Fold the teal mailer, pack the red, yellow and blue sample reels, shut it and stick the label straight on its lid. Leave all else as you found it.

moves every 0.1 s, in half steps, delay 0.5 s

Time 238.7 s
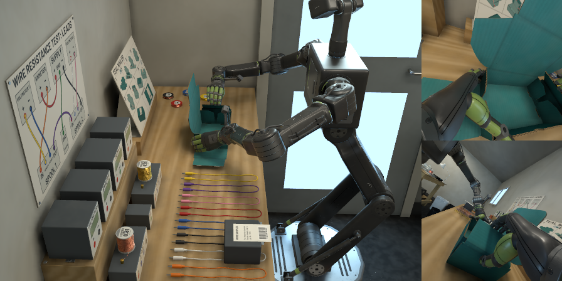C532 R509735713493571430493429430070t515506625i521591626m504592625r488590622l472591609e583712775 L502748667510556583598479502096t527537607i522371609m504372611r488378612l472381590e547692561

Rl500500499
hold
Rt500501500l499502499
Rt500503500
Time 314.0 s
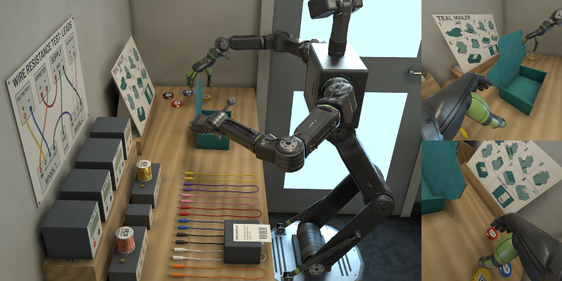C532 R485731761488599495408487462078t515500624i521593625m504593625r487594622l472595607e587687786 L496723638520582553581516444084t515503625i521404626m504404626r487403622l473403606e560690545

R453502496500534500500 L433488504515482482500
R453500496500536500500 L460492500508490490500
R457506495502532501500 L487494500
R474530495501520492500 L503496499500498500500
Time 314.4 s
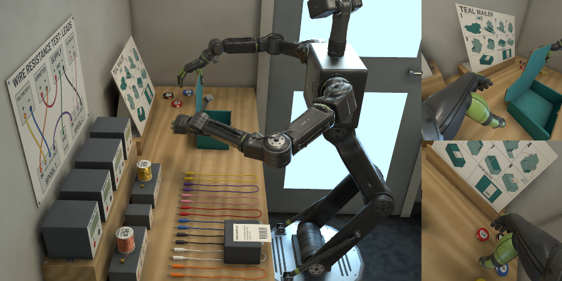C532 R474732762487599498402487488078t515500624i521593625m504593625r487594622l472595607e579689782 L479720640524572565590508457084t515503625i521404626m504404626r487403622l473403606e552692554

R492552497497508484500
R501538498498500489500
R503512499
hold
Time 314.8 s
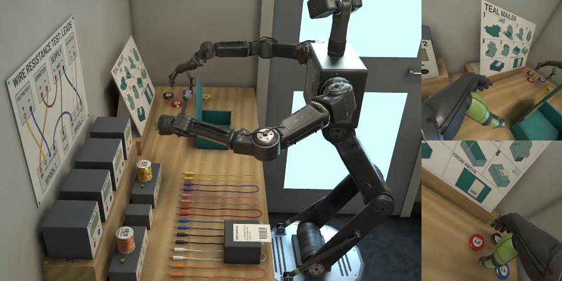C532 R463733761487599501402487514078t515500624i521593625m504593625r487594622l472595607e568692775 L465718641525562574595500468084t515503625i521404626m504404626r487403622l473403606e545692564

hold
hold
hold
R503496499 L503498497
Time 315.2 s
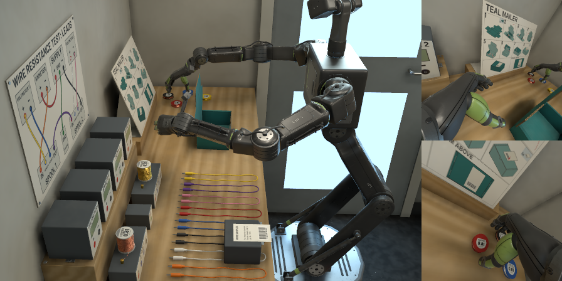C532 R460741761495600501403495523078t515500624i521593625m504593625r487594622l472595607e562694769 L465718641525562575595500469084t515503625i521404626m504404626r487403622l473403606e545692564

R504494499 L504496495
hold
hold
hold
R498514499499502497500
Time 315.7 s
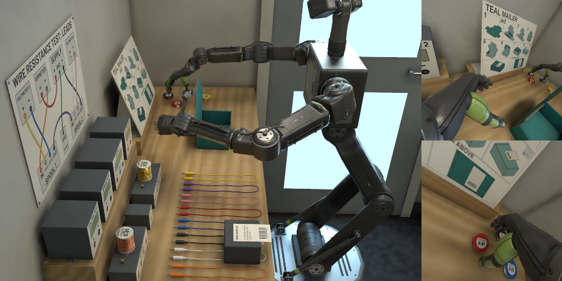C532 R460741761495600501403495522078t515500624i521593625m504593625r487594622l472595607e562694769 L465718641525562575595500469084t515503625i521404626m504404626r487403622l473403606e545692564

R491530501498502495500
R489538502498502493500
R490536503500502494500
R497538501e486508480
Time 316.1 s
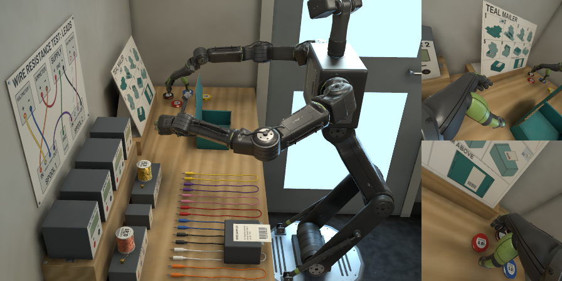C532 R460741761495600501403495522078t515500624i521593625m504593625r487594622l472595607e562694769 L465717641525562575595500469084t515503625i521404626m504404626r487403622l473403606e545692563

R502538501e490508486
R504524501
hold
hold
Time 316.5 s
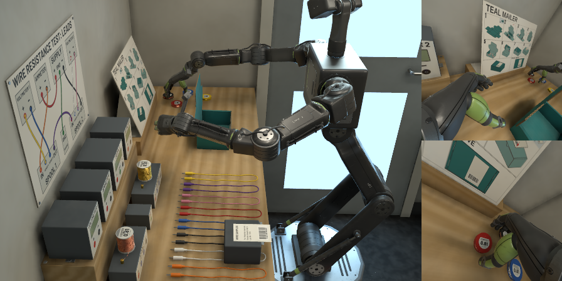C532 R458748762499600500403499524078t515500624i521593625m504593625r487594622l472595607e559696766 L465717641525562575595500469084t515503625i521404626m504404626r487403622l473403606e545692563

L503498499
hold
R503502497
R503506499
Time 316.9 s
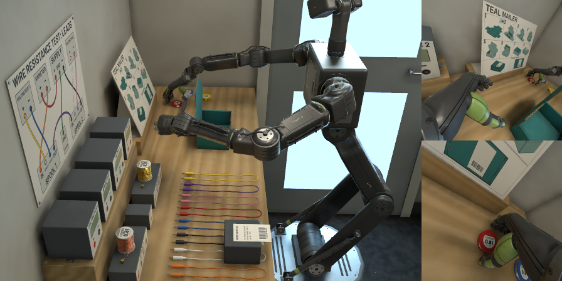C532 R458755762500600500403500524078t515500624i521593625m504593625r487594622l472595607e558697763 L465717641525562575595500469084t515503625i521404626m504404626r487403622l473403606e545692563

R503506499
R503506499
R503496499
hold
hold
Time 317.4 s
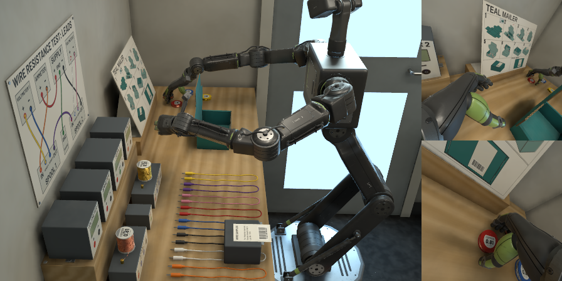C532 R458755762500600500403500524078t515500624i521593625m504593625r487594622l472595607e558698763 L465717641525562575595500469084t515503625i521404626m504404626r487403622l473403606e545692563

hold
hold
hold
Rt500502500i500498500m500499500l500499500
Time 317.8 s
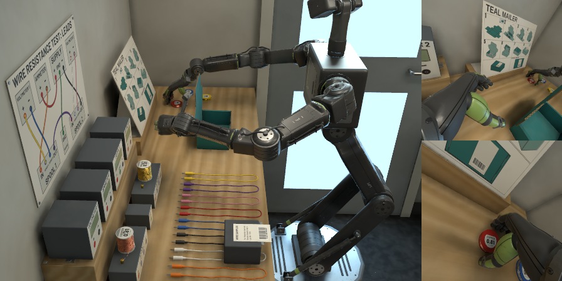C532 R458756762500600500403500524078t515500624i521593625m504593625r487594622l472595607e558698763 L465717641525562575595500469084t515503625i521404626m504404626r487403622l473403606e545692563

Rt500513500i500488500m500488500r500489500l500489502
Ri500488500l500490502
Rt500512500i500488500m500488500r500489500l500485501
Rt500511500i500488500m500488500r500488500l500487500
Rt500498500i500492500m500488500r500488500l500489500
Rt500505500i500498500m500500499r500496499l501500500
R503498497t501521497i500495499m500500499
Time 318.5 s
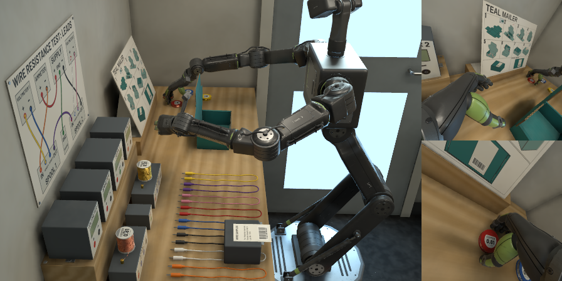C532 R457756762500600500403500524064t515508624i521586625m504586625r487588622l472588609e557698763 L465717641525562575595500469084t515503625i521404626m504404626r487403622l473403606e545692563

Rt502535493i499490498m500498498l500504500
Ri499485497m500493498
Rt502530492i499479496m501487497r500497500l500497500
Rm501486497
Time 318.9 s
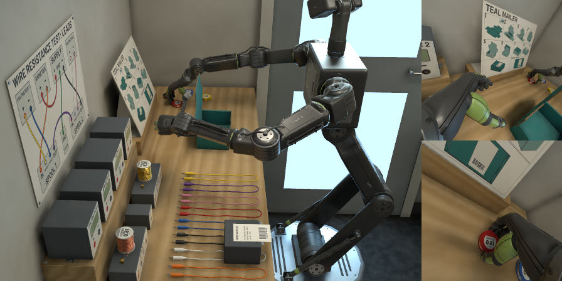C532 R457756762500600500403500524051t515510625i521576626m504575626r487573622l472573609e557698763 L465717641525562575595500469084t515503625i521404626m504404626r487403622l473403606e545692563

hold
hold
hold
Re498520487
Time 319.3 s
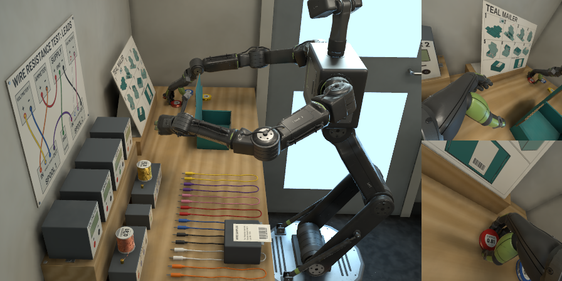C532 R457756762500600500403500524049t515517624i521581626m504581625r487575621l473577609e557698763 L465717641525562575595500469084t515503625i521404626m504404626r487403622l473403606e545692563

Re496530482
Re497528480
Re497526480
Re495526477
R501496496e494526475
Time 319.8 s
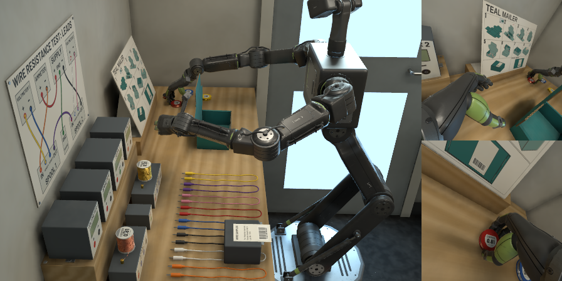C532 R457756762500600500403500524049t515516624i521580625m504580625r487572621l473574609e557698763 L465717641525562575595500469084t515503625i521404626m504404626r487403622l473403606e545692563

Re492524474
Re492522474
hold
hold
